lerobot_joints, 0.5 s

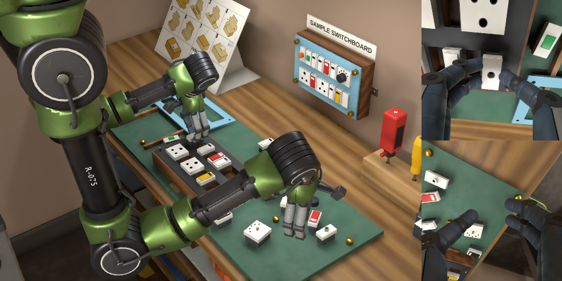R joints 22 -3 120 32 -91 134, 459 -311 165, 0 1 -100, -84 -54 0, 33, tips 0 -26 145, 12 24 147, -12 24 146. L joints -12 8 94 -39 -107 -89, 510 192 87, 1 -4 -100, 1 100 -4, 17, tips 0 17 145, 12 -17 146, -12 -17 147. Torso joints 739. Base. Camera -122 -948 1006, 41 69 -59, 84 -55 -6
{"right_j1.pos": 22.0, "right_j2.pos": -2.6, "right_j3.pos": 119.9, "right_j4.pos": 31.8, "right_j5.pos": -91.1, "right_j6.pos": 133.9, "right_grip.pos": 26, "right_thumb_x.pos": 0.0, "right_thumb_y.pos": -26.0, "right_thumb_z.pos": 145.4, "right_index_x.pos": 11.5, "right_index_y.pos": 24.3, "right_index_z.pos": 146.5, "right_middle_x.pos": -11.5, "right_middle_y.pos": 24.2, "right_middle_z.pos": 146.2, "left_j1.pos": -12.0, "left_j2.pos": 8.4, "left_j3.pos": 94.2, "left_j4.pos": -38.8, "left_j5.pos": -106.5, "left_j6.pos": -88.6, "left_grip.pos": 13, "left_thumb_x.pos": 0.0, "left_thumb_y.pos": 16.7, "left_thumb_z.pos": 144.5, "left_index_x.pos": 11.5, "left_index_y.pos": -17.4, "left_index_z.pos": 146.3, "left_middle_x.pos": -11.5, "left_middle_y.pos": -17.2, "left_middle_z.pos": 146.6, "t1.pos": 739.2, "forward.pos": 0.0, "left.pos": 0.0, "turn_left.pos": 0.0}

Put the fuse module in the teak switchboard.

{"right_j1.pos": 22.0, "right_j2.pos": -2.5, "right_j3.pos": 119.9, "right_j4.pos": 31.8, "right_j5.pos": -91.1, "right_j6.pos": 134.0, "right_grip.pos": 26, "right_thumb_x.pos": 0.0, "right_thumb_y.pos": -25.9, "right_thumb_z.pos": 145.3, "right_index_x.pos": 11.5, "right_index_y.pos": 24.7, "right_index_z.pos": 146.5, "right_middle_x.pos": -11.5, "right_middle_y.pos": 23.7, "right_middle_z.pos": 146.2, "left_j1.pos": -11.9, "left_j2.pos": 8.4, "left_j3.pos": 92.7, "left_j4.pos": -38.5, "left_j5.pos": -105.3, "left_j6.pos": -87.6, "left_grip.pos": 1, "left_thumb_x.pos": 0.0, "left_thumb_y.pos": -9.4, "left_thumb_z.pos": 131.5, "left_index_x.pos": 11.5, "left_index_y.pos": 6.8, "left_index_z.pos": 135.1, "left_middle_x.pos": -11.5, "left_middle_y.pos": 6.8, "left_middle_z.pos": 135.6, "t1.pos": 739.1, "forward.pos": 0.0, "left.pos": 0.1, "turn_left.pos": 0.0}
